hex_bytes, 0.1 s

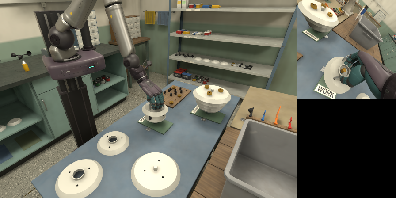R 20 451 701, 3 100 5, 80 0 -60, 39, tips 15 18 124, 21 73 126, 4 72 125, -12 66 122, -28 68 109. Base. Camera 577, -1 51 86, 100 3 0

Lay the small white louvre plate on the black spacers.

7FB80185B800800800C06800800800800800800800800800800800800800800800800800800
